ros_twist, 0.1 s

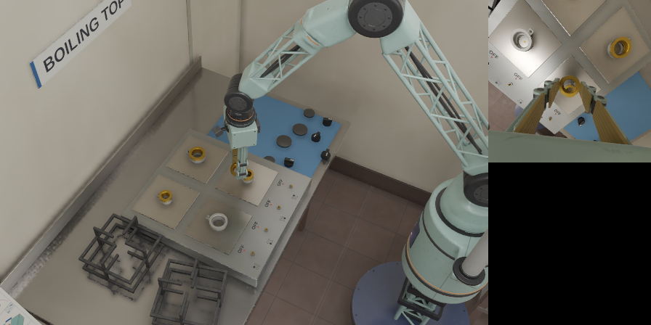R 750 157 978, 0 -2 -100, 64 -77 2, 56. Camera 269 1171 2376, 26 -57 -78, -89 -45 3

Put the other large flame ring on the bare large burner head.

twist: {linear: {x: -0.028, y: 0.260, z: 0.038}, angular: {x: 0.00, y: 0.00, z: 0.00}}
gripper: {position: 0.047}
